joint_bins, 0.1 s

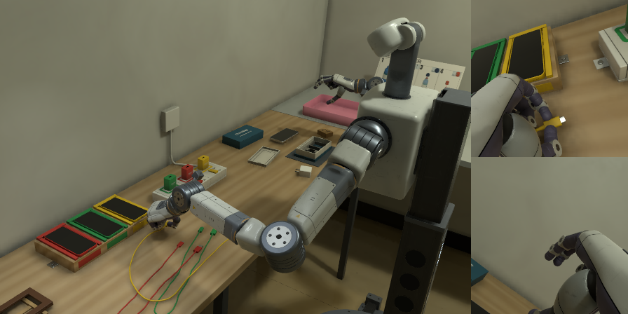R joints -21 42 53 114 90 -48 -32, 458 -521 221, 70 11 -70, 70 10 71, 69, tips 15 5 124, 23 88 126, 6 89 125, -10 40 66, -22 40 59. L joints 14 60 -17 96 58 -50 32, 569 407 19, 9 -30 -95, -98 -19 -3, 1, tips 17 -35 106, 19 -56 108, 6 -45 63, -10 -43 56, -22 -42 51. Torso joints 656. Base. Camera -246 1421 894, 45 -78 -44, -85 -52 5

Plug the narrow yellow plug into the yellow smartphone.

128 128 128 128 128 128 128 182 128 128 128 128 128 128 128 128 128 128 128 128 128 128 128 129 126 129 131 118 121 144 0 128 128 128 128 128 128 128 128 128 128 128 128 128 128 128 128 128 128 128
